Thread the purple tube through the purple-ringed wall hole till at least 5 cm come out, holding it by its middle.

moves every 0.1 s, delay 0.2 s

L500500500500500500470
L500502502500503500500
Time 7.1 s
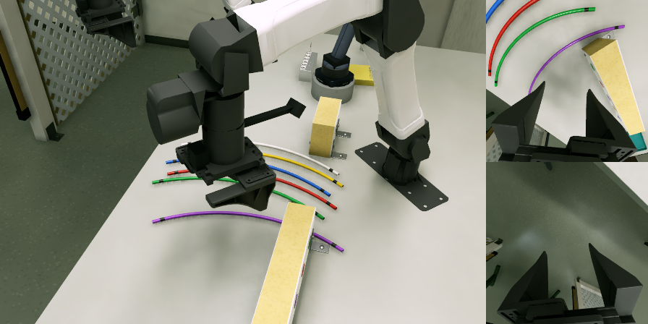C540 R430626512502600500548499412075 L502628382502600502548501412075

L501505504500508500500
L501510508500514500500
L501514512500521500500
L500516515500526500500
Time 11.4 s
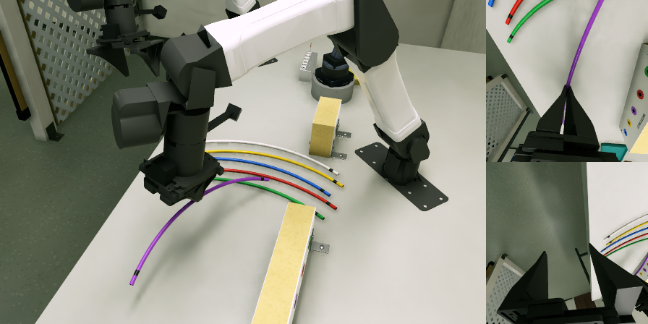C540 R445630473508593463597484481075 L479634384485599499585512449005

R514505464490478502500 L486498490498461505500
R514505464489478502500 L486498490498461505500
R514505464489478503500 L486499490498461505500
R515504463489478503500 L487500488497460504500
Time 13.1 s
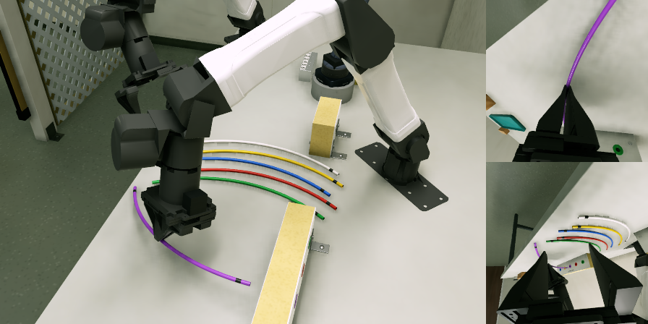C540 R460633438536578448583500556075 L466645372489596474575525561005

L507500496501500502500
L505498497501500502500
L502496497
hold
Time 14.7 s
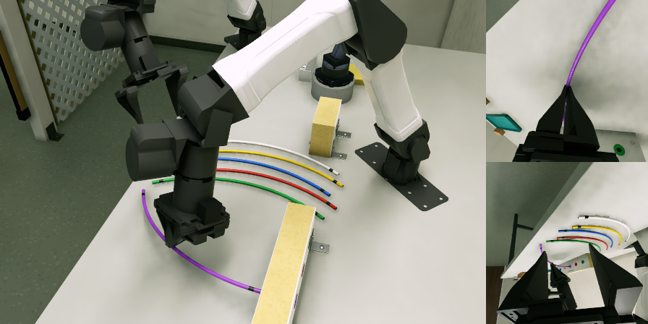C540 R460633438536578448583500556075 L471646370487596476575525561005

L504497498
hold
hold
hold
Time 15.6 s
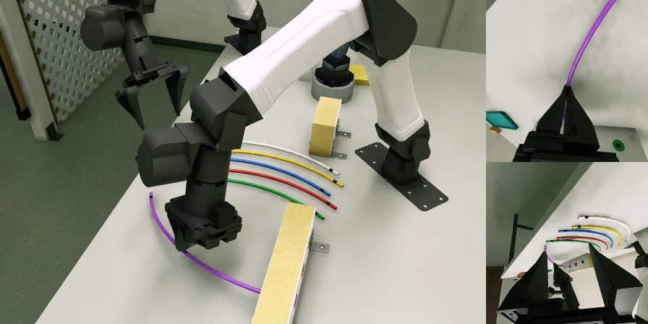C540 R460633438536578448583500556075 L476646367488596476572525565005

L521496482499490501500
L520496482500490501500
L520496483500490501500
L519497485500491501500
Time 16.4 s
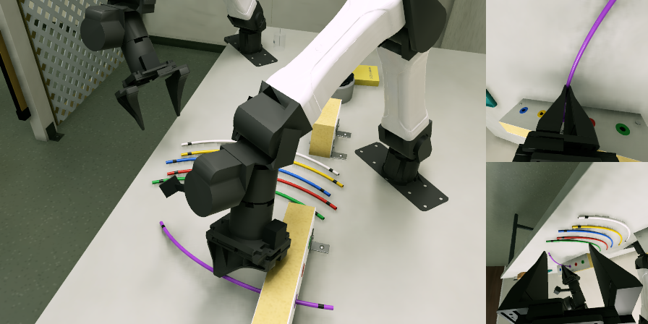C540 R460633438536578448583500556075 L491645355493596475555525580005

hold
L500498499500499500521
hold
hold
hold
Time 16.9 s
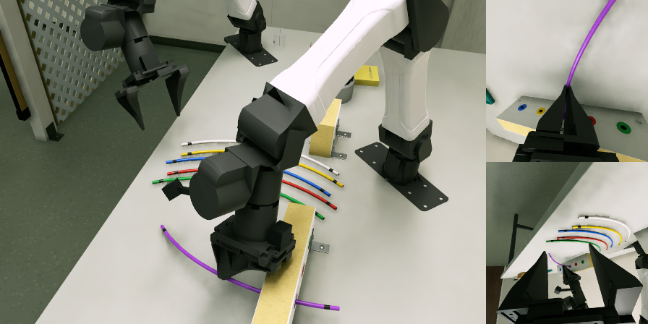C540 R460633438536578448583500556075 L491645355493597475554525580019

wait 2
L500497499
L499491501
L498484503
L493473505
L487466507499500501500
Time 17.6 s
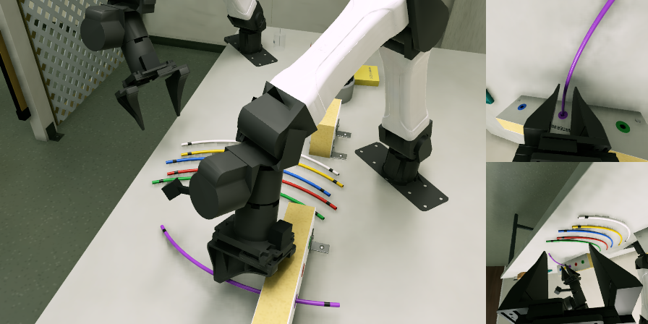C540 R460633438536578448583500556075 L491644355493597475554524580026

L482465509
L483467509
L486474507
L490483504
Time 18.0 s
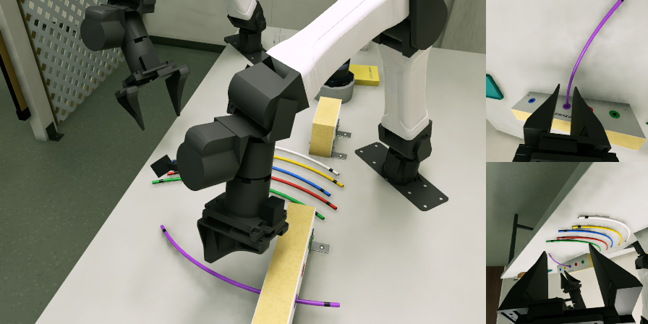C540 R460633438536578448583500556075 L486632358492596475554525580026

L495493503
hold
hold
hold
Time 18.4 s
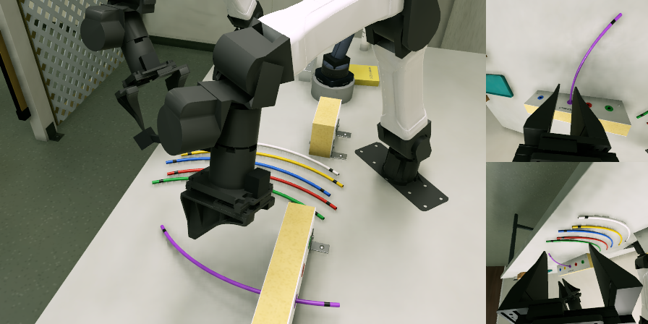C540 R460633438536578448583500556075 L483626360492596474554526580026

hold
hold
hold
hold
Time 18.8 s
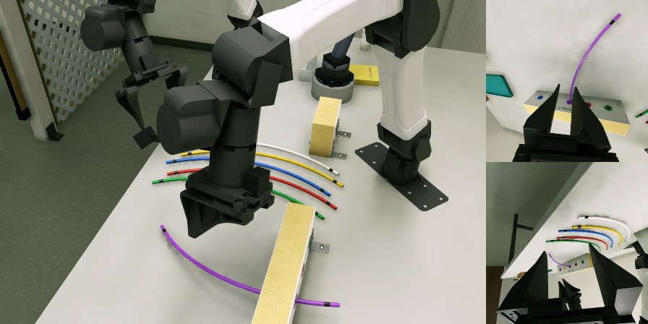C540 R460633438536578448583500556075 L483626360492596475554526580026

hold
hold
hold
hold
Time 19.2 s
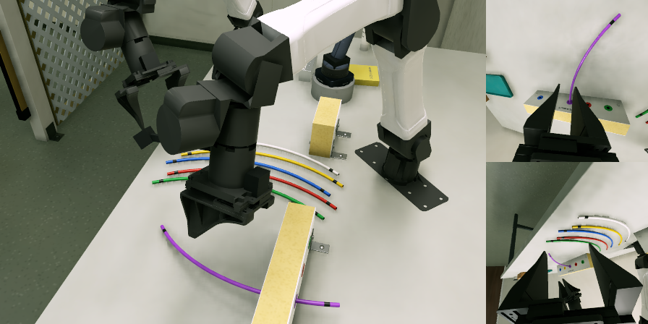C540 R460633438536578448583500556075 L483626360492596475554526580026

done
